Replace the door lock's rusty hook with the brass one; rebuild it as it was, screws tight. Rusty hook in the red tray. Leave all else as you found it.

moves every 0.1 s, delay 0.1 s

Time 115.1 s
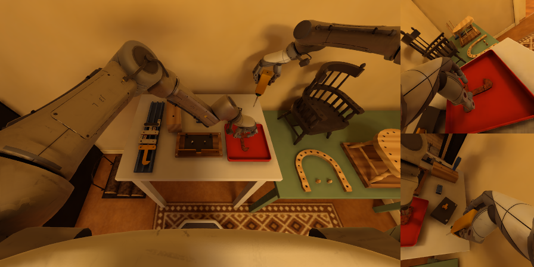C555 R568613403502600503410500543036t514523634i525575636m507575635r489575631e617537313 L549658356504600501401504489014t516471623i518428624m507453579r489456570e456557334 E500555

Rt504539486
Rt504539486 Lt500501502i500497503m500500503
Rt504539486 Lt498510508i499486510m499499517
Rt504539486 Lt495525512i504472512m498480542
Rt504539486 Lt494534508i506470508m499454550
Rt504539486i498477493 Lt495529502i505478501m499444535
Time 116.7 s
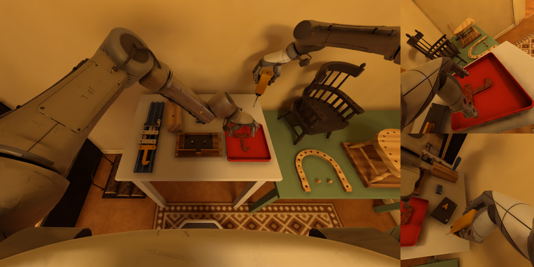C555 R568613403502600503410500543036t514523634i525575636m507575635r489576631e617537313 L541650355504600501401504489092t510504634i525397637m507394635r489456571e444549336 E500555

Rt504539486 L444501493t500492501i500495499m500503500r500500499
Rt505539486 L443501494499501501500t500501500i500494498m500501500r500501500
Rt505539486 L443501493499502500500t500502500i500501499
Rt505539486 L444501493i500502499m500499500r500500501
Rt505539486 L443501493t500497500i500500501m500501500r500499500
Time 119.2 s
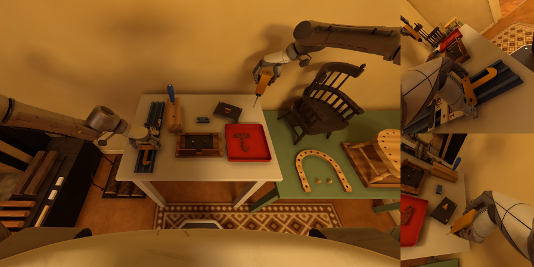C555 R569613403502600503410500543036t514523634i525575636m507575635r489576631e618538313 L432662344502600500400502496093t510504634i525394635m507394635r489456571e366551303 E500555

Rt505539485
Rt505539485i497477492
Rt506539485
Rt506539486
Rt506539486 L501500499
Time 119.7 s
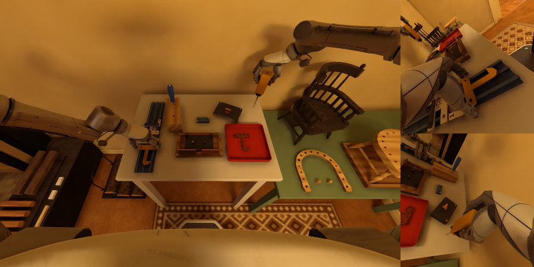C555 R569613403502600503410500543036t514523634i524575636m507575635r489575631e618538313 L432662344502600500400502496093t510504634i525394635m507394635r489456571e366550304 E500555

Rt506539486i498477493
Rt506539486
Rt506539486
Rt506539486
Rt506539486 L500502499t500499500i500503500m500503500
Rt506539486 L501502500t501497500i500505500m500505500
Rt506539486 L501502500
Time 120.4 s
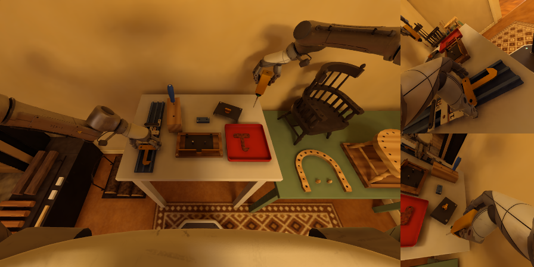C555 R569613403502600503410500543036t514523634i524575636m507575635r489575631e618538313 L433662344502600500400502496093t510504634i525395636m507395635r489456571e366551304 E500555

Rt506539486 L501502499t501497500i500504500m500505500
Rt506539486 Lt501497500i500505500m500505500
Rt506539486 Lt501497500m500505500
Rt506539486 Lt501497500i500505500m500501500
Rt506539486 Lt500501500i500505500
Rt506539486 Lt500498500i500501500m500501500
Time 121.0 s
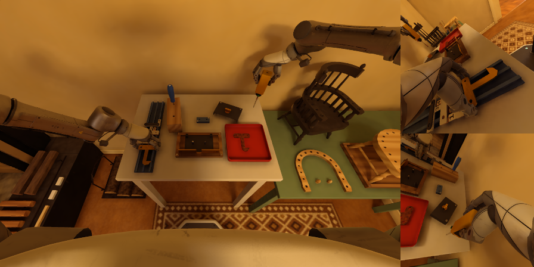C555 R569613403502600503410500543036t514523634i524575636m507575635r489575631e618538313 L433663344502600500400502496081t510499634i525404635m507402635r489456571e366551304 E500555

Rt506539486 Lt500488501i500504501m500506500r500500498
Rt506539486 Lt501478500i500507500m500510499r500500497
Rt506539486 Lt501476500i499510500m500511499r500500497
Rt506539486 Lt501477500i499511500m500512499r500500497
Rt506539486 Lt501478500r500500497
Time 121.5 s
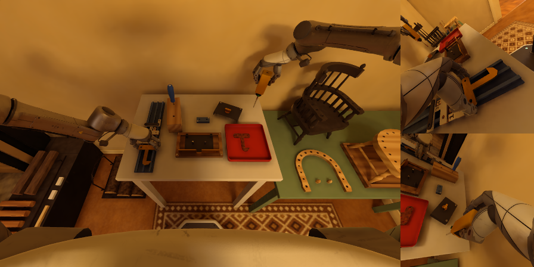C555 R569613403502600503410500543036t514523634i524575636m507575635r489575631e618538313 L433663344502600500400502496077t511497634i526404636m507403635r489456568e366551304 E500555

Rt506539486 Lt501478500i499511500r500500497
Rt506539486 Lt501477500r500500497
Rt506539486 Lt501477500r500499497
Rt506539486 Lt501477500r500499497
Rt506539486 L500499499499500501500t501477500r500499497
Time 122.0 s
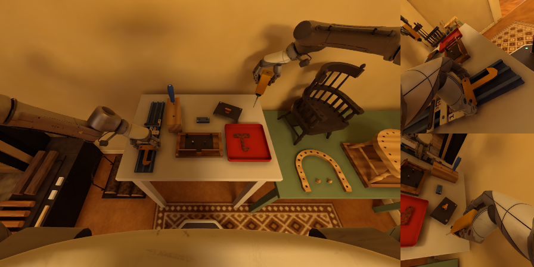C555 R569613403502600503410500543036t514523634i524575636m507575635r489575631e618538313 L433663344502600500400502496077t511497634i526405636m507403636r489455563e366551304 E500555

Rt506539486 L500495500498500501500t501477500i498511500
Rt506539486 L500491500496500500500t501477500r499499498
Rt506539486 L500488500495500500500t501477499
Rt506539486 L500488500495500500500t501477499r500499499
Rt506539486 L500489500495500500500t501477499
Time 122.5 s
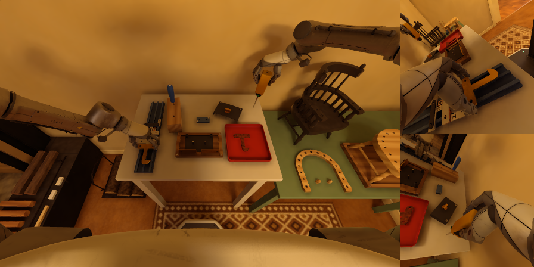C555 R569613403502600503410500543036t514523634i524575636m507575635r489575631e618538313 L433658344501600494400501496077t511497634i526405636m506403635r489454560e368546306 E500555

Rt506539486 L500492499496501500500t501477500
Rt506539486 Lt501477500
Rt506539486 Lt501477500
Rt506539486 Lt501477500
Rt506539486 Lt501477500
Rt506539486 Lt501477500
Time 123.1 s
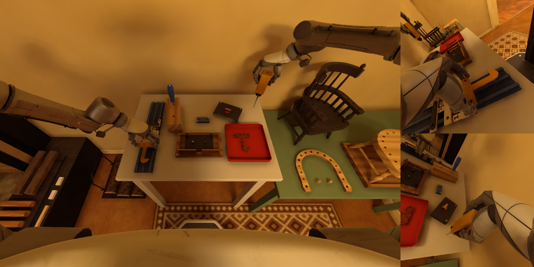C555 R569613403502600503410500543036t514523634i524575636m507575635r489575631e618538313 L433656344501599490400501497077t511497634i526405636m506403635r489454560e370544308 E500555

Rt506539486 Lt501477499
Rt506539486 L503499500t501477499
Rt506539486 L511496501t501477499
Rt506539486 L522493502t501477500
Rt506539486 L534490503t501477500
Rt506539486 L543488504t501477500
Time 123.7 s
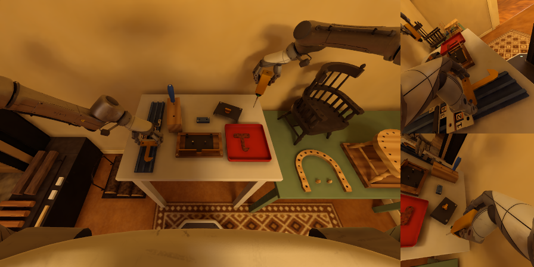C555 R569613403502600503410500543036t514523634i524575636m507575635r489575631e618538313 L441654345501599490400501497077t511497634i526405636m506403635r489454560e374543311 E500555

Rt506539486 L550488505500499499500t501477500
Rt506539486 L553490505t501477500
Rt506539486 L554494503t501477500
Rt506539486 L554496502t501477499
Rt506539486 L554499501t501477499m501512499
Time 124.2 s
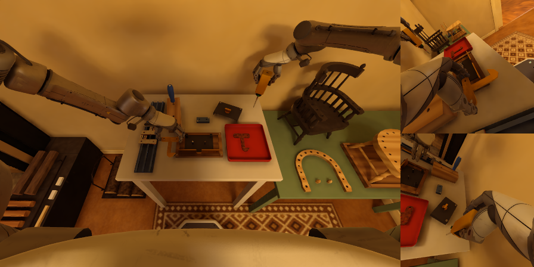C555 R569613403502600503410500543036t514523634i524575636m507575635r489575631e618538313 L465649347502599490400501496077t511497634i526405636m506403635r489454560e385541320 E500555

Rt506539486 L555499501t501477499
Rt506539486 L553500501t501477500
Rt506539486 L547502501t501477500
Rt505539486 L534508501501500499500t501477500
Rt505539486 L520512500t501477500
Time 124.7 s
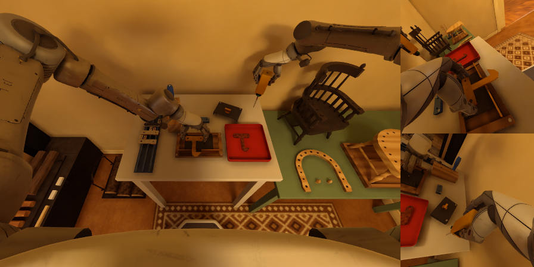C555 R569613403502600503410500543036t514523634i524575636m507575635r489575631e617538313 L493651349502599490400501496077t511497634i526405636m507403635r489454560e407545331 E500555

Rt505539486 L507512499t501477500
Rt505539486 L500509499t501477500
Rt505539486 Lt501477500
Rt505539486 Lt501477500
Rt505539486 L499500499t501477499
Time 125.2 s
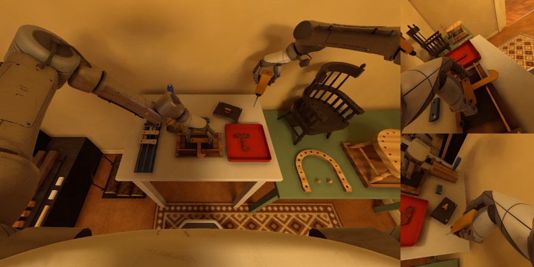C555 R569613403502600503410500543036t514523634i524575636m507575635r489575631e618538313 L495654349502599490400502496077t511497634i526405636m507403635r489454560e409549332 E500555

Rt505539486 Lt501477499
Rt505539486 Lt501477500
Rt505539486 Lt501477500
Rt505539486 Lt501477500
Rt505539486 Lt501477500
Rt505539486 L498500498t501477500
Rt505539486 Lt501477500
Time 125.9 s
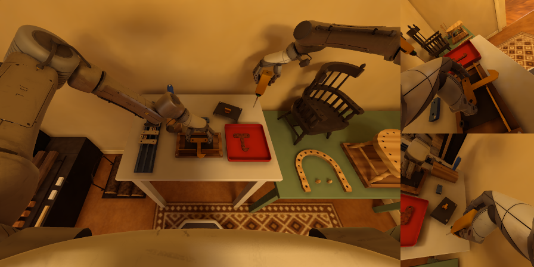C555 R569613403502600503410500543036t514523634i524575636m507575635r489575631e618538313 L495654349502599490400502496077t511497634i526405636m507403635r489454560e409549332 E500555

Rt505539486 Lt501477500
Rt505539486 Lt501477500
Rt505539486 Lt501477500
Rt505539486 Lt501477499
Rt505539486 L499502499t501477499
Rt505539486 L499504499500499500500t501477500
Rt505539486 L498505499t501477500
Rt505539486 L498506499t502477500
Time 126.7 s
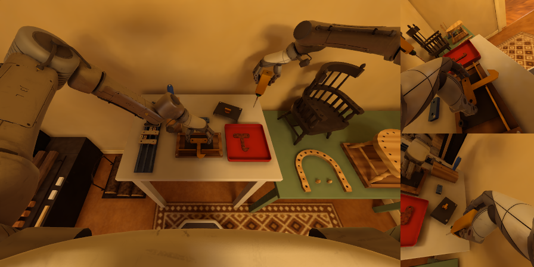C555 R569613403502600503410500543036t514523634i524575636m507575635r489575631e618538313 L495655349502599490400502495077t511497634i526405636m507403635r489454560e409550332 E500555

Rt505539486 L499507499t502477500
Rt505539486 L499509498t502477500i498511500
Rt505539486 L499509498t502477500
Rt505539486 L499509499t502477500
Rt505539486 L499506499t502477500
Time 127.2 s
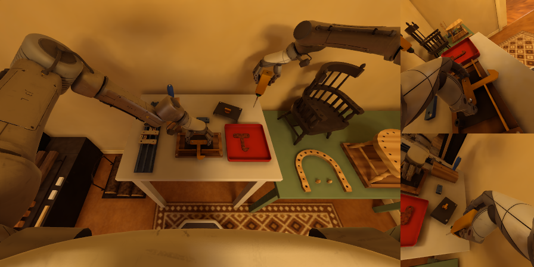C555 R569613403502600503410500543036t514523634i524575636m507575635r489575631e618538313 L495659349502599490400502495077t511497634i526405636m507403635r489454560e409554332 E500555

Rt505539486 Lt502477500
Rt505539486 Lt502477499
Rt505539486r499495499 Lt502477499
Rt505539486 L499501499t501481500i498509500m500510499
Rt505539486 Lt501492501i499504500m500504500
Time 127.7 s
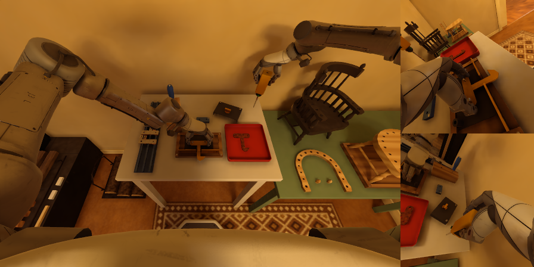C555 R569613403502600503410500543036t514523634i524575636m507575635r489575631e618538313 L495660349502600490400502495077t511497634i526405636m507403635r489454560e409554332 E500555

Rt505539486 L499499499t500500501i500499500m500500501
Rt505539486 L499498499t500501500m500499500
Rt505539486 L499497499i500499500
Rt505539486 L499492498t500501500m500499500
Rt505539486 L498485498t500502500i500497500m500497500r500501501
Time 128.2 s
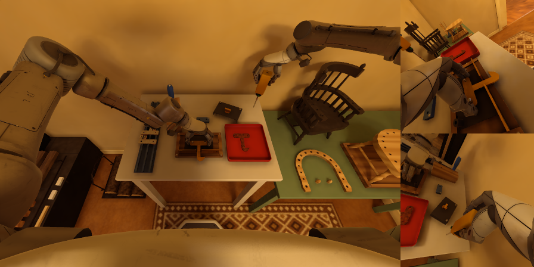C555 R569613403502600503410500543036t514523634i524575636m507575635r488575631e618538313 L495659349502599490400502495080t510499634i525403636m507402635r489454560e409553332 E500555

Rt505539486 L492480499t499506500i500491500m500492500r500502505
Rt505539486r501495499 L483478500501501500500t499506500i500490500m500492500r500501506
Rt505539486 L468485500m500494500r500501506
Rt505539486 L455494502502501500500t500501500r500501506
Rt505539486 L447500502502501500500r500501505
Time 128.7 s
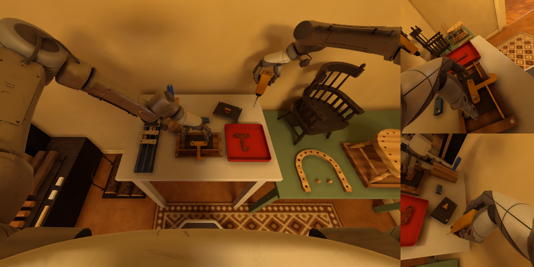C555 R568613403502600503410500543036t514523634i524575636m507575635r489575631e617538313 L488650349502600492400502496097t509506634i526393636m507393636r489455566e402545330 E500555

Rt505539486 L445501502502502500500
Rt505539486 L446501501502502500500r500500502
Rt505539486 L447502501502501500500
Rt505539486 L447504502502501501500
Rt505539486 L447506503502502501500
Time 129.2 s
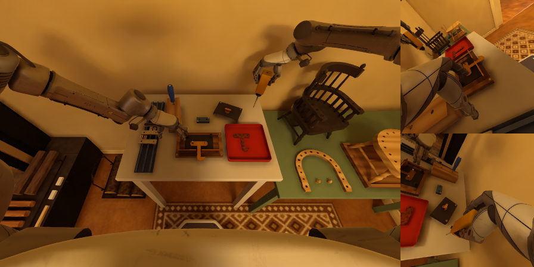C555 R569613403502600503410500543036t514523634i524575636m507575635r489575631e618538313 L458650351502600496400502498097t509506634i526392636m507393636r489456571e380543317 E500555

Rt505539486 L448510502502502501500
Rt505539486 L449512502502501500500
Rt505539486 L457516502502501500500
Rt505539486 L469519502
Rt505539486 L483519500501500501500
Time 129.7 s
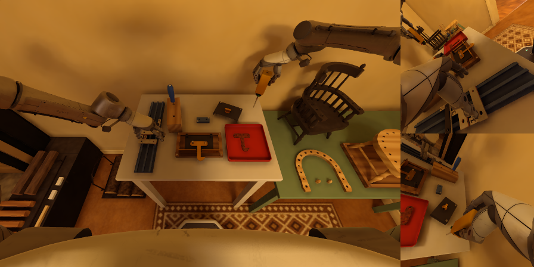C555 R569613403502600503410500543036t514523634i524575636m507575635r489575631e618538313 L434656353502600500400502501097t509506634i526392636m507393636r489456571e370548308 E500555

Rt505539486 L495516499
Rt505539486 L500510499
Rt505539486 L501505499
Rt505539486
Rt505539486
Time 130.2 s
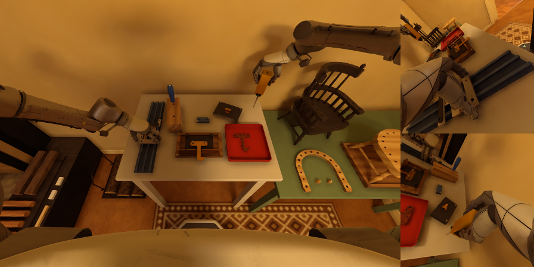C555 R569613403502600503410500543036t514523634i524575636m507575635r489575631e618538313 L431662353501600500400501501097t509506634i526392636m507393636r489456571e370551308 E500555

Rt505539486
Rt505539486
Rt505539486
Rt505539486
Rt505539486 L500500499
Rt505539486 L501500499
Rt505539486
Rt505539486
Rt505539486
Rt504539486
Rt504539486 L500501499t500499500i500502500m500502500
Rt504539486 L501502499t501497500i500504500m500504500
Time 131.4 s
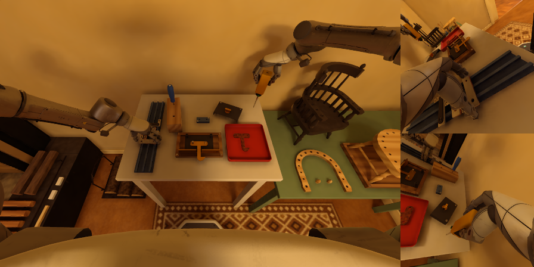C555 R569613403502600503410500543036t514523634i524575636m507575635r489575631e618538313 L431662353501600500400501501096t509506634i525393636m507393636r489456571e370551308 E500555

Rt504539486 L501502499500501500500i500504500m500504500
Rt504539486 Lt500497500i500504500m500504500
Rt504539486 Lt500498500i500504500m500505500
Rt504539486 Lt500497500i500504500
Rt504539486 Li500504500m500505500
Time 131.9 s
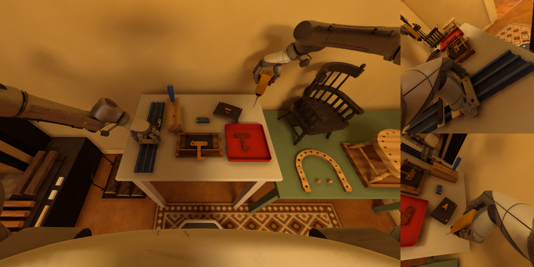C555 R569613403502600503410500543036t514523634i524575636m507575635r489575631e618538313 L431662353501600500400501502086t510502634i525400636m507399636r489456571e371552309 E500555

Rt504539486 Lt499500500i500499500m500501500
Rt504539486 Lt500495501i500501500m500502500r500500499
Rt504539486 Lt500491501i500502500m500503499r500500497
Rt504539486 Lt500491501i500503500m500503500
Rt504539486 Lt500492501i500504501m500504500r500500497
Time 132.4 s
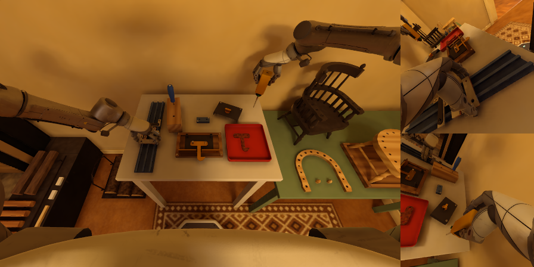C555 R569613403502600503410500543036t514523634i524575636m507575635r489575631e618538313 L431662353501600500400501502085t510501634i525400635m507400635r489456569e371552309 E500555

Rt504539486 Lt500493501m500505500r500500497
Rt504539486 Lt500493501r500500497
Rt504539486 L500498499t500493501i500504500r500500497
Rt504539486 L501491499t500492501r500499497
Rt504539486 L506484498t500492501r500499497
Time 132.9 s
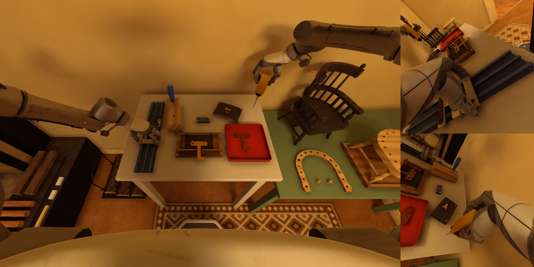C555 R569613403502600503410500543036t514523634i524575636m507575635r489575631e618538313 L432661353501600500400501502084t510501634i526401636m507401635r489456564e371550308 E500555

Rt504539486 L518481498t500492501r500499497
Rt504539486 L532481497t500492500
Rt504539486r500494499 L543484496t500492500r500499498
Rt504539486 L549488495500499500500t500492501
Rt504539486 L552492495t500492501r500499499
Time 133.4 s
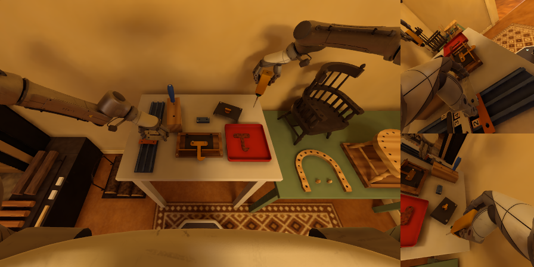C555 R569613403502600503410500543036t514523634i524575636m507575635r489575631e618538313 L448652352501600500400501501084t510501634i526401636m507401635r489454561e377544314 E500555

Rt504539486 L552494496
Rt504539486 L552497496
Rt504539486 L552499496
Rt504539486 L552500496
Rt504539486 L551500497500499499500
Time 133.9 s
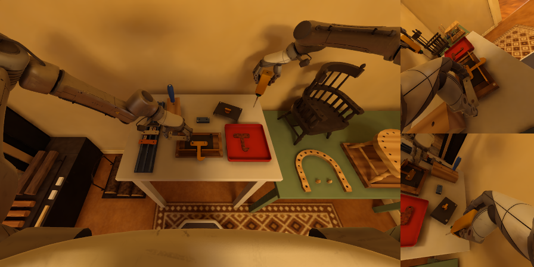C555 R569613403502600503410500543036t514523634i524575636m507575635r489575631e618538313 L475650350501600500400501501077t511497635i526403636m507403635r489454560e393543325 E500555

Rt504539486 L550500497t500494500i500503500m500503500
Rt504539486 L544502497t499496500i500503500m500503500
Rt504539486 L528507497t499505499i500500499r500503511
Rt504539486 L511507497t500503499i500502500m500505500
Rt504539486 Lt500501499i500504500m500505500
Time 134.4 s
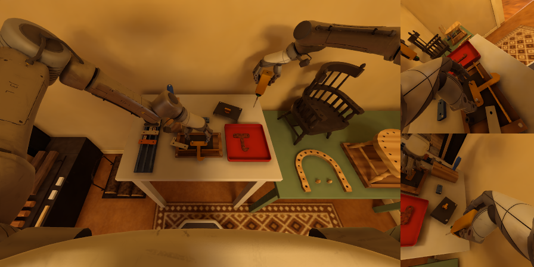C555 R568613403502600503410500543036t514523634i524575636m507575635r489575632e617538313 L494652349501600499400501500072t511495634i526406635m507408635r489457569e406546331 E500555

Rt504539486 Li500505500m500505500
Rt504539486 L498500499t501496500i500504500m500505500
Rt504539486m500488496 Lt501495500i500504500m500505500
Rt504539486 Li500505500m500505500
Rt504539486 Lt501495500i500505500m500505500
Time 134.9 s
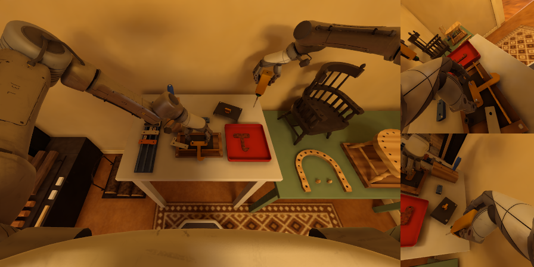C555 R569613403502600503410500543036t514523634i524575636m507575636r489575632e618538313 L494652350502600500400502500059t512489634i526413636m507416635r489457571e406547331 E500555

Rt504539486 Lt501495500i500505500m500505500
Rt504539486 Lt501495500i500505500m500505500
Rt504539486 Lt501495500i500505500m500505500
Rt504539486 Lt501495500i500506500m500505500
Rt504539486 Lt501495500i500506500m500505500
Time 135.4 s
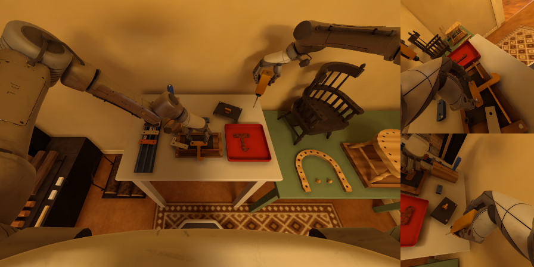C555 R569613403502600503410500543036t514523634i524575636m507576636r489575632e618538313 L494652350502600500400502500045t513483634i526420636m507423635r489457571e406547331 E500555

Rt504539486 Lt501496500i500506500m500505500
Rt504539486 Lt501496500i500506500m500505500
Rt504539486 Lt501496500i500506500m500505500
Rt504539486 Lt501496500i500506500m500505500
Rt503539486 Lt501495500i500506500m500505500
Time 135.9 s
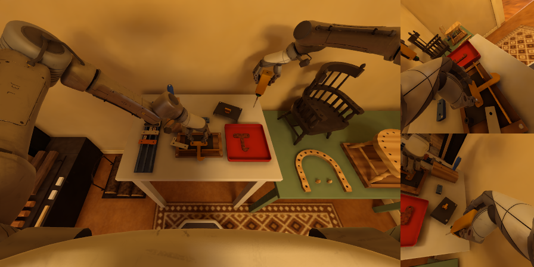C555 R569613403502600503410500543036t514523634i524575636m507576636r489575632e618538313 L494652350502600500400502500028t514476634i526431636m507432635r489457571e406547331 E500555

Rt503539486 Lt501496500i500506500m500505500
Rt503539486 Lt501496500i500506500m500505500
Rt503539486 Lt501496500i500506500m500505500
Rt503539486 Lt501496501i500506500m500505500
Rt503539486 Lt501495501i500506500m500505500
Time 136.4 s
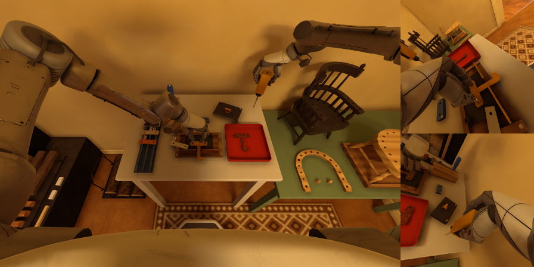C555 R569613403502600503410500543036t514523634i524575636m507576636r489575632e618538313 L494652350502600500400502500014t515470634i526440636m507440635r489457571e406547331 E500555

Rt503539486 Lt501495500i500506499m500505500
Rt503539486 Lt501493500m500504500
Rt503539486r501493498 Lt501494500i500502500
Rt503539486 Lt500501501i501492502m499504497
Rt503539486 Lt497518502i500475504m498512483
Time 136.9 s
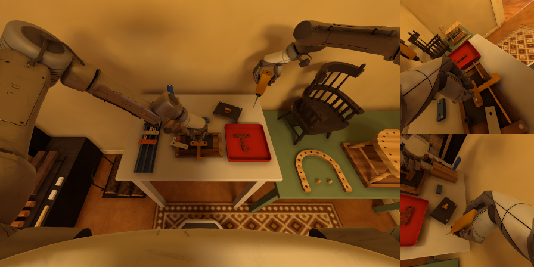C555 R569613403502600503410500543036t514523634i524575636m507575636r489575631e618538313 L494652350502600500400502500001t516462635i526444636m507446635r489457571e406547331 E500555

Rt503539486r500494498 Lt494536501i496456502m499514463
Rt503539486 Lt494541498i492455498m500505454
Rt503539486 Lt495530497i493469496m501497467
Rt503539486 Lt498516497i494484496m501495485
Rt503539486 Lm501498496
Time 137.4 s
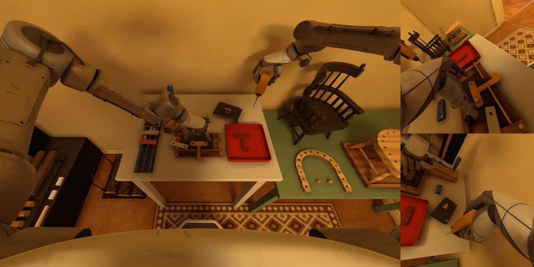C555 R569613403502600503410500543036t514523634i524575636m507575636r489575631e618538313 L494652350502600500400502500069t509508634i519391636m506455584r489457571e406547331 E500555

Rt503539486 Li498497499m501498496
Rt503539486r500495499 L498501498t500499500i499504501
Rt503539486 L491501498500502500500t501496500m500499498
Rt503539486 L482501497500505500500t500495501i499507502
Rt503539486r500494499 L471500497500508500500t500491502i500509502m500500497r500500497
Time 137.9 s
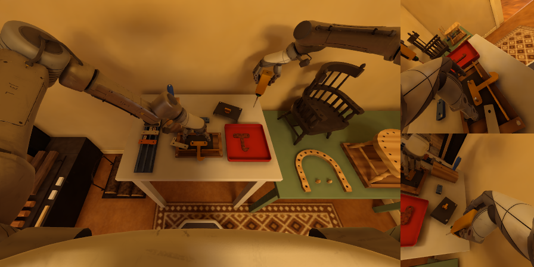C555 R569613403502600503410500543036t514523634i524575636m507576636r489575631e618538313 L490652349502600500400502503067t509506634i516393636m507453580r489457571e404546330 E500555

Rt503539486 L463500496500510499500t500499500i500500499m499500500r500499500
Rt503539486 L459501495500512499500i500497499m500500501r500500501
Rt503539486 L460504495500512500500
Rt503539486 L472514496500508500500
Rt503539486 L486522498499504500500
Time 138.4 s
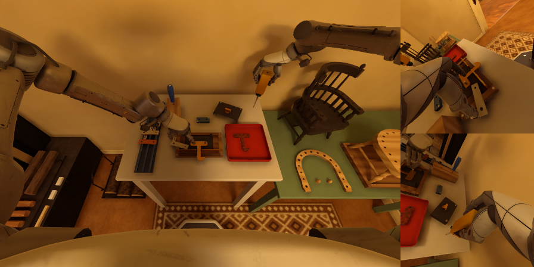C555 R569613403502600503410500543036t514523634i524575636m507576636r489575632e618538313 L473654348503600500402503521066t510505634i516393635m507453580r489457572e393547325 E500555

Rt503539486 L496522499
Rt503539486 L499516499
Rt503539486 L500509498
Rt503539486
Rt503539486 L499501499
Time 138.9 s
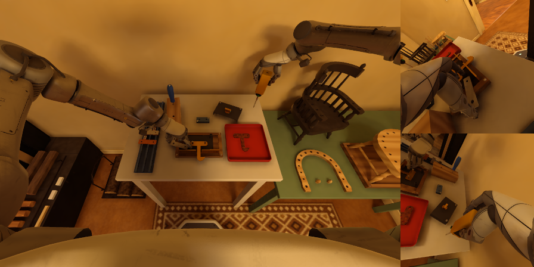C555 R569613403502600503410500543036t514523634i524575636m507576636r489575632e618538313 L471661347502600499403503522066t510505634i516393635m507453580r489457572e394553325 E500555

Rt503539486
Rt503539486
Rt503539486
Rt503539486 Lt500498500i500502500
Rt503539486r500493498 L499501499501502501500t501495500i500505500
Rt503539486 L499502499501503501500t501495500
Rt503539486 Lt501495500i500504500
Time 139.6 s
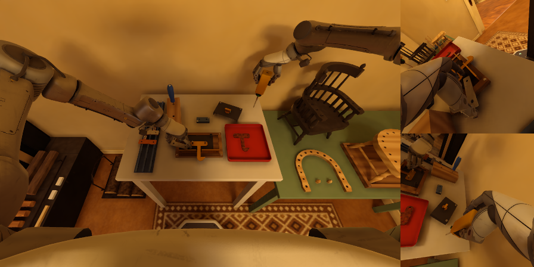C555 R569613403502600503410500543036t514523634i524575636m507575636r489575631e618538313 L471661347502600499403502523062t510503634i516395636m507453580r489457572e394553325 E500555

Rt503539486r501494498 L499502499t501495500i500506500
Rt503539486 Lt501495500
Rt503539486 Lt500499500i500503500
Rt503539486 Lt500495501i501507502m500500499r500500499
Rt503539486r500495499 Lt500490501i501512502m500500496r500500497
Rt503539486 Lt500490501
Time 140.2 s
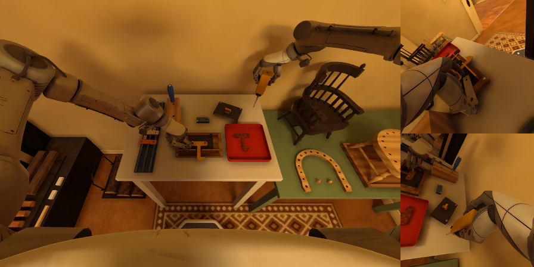C555 R569613403502600503410500543036t514523634i524575636m507575636r489575631e618538313 L471661348502600499403502525056t511497634i516396635m507453579r489457570e394553326 E500555

Rt503539486 Lt500491500m500500497r500500497
Rt503539486m499487495r500494499 Lt500491500m500500497r500500497
Rt503539486 Lt500491500m500500497r500500497
Rt503539486 Lt500491500m500500497r500500497
Rt503539486 L499501499t500492500m500500497r500499497
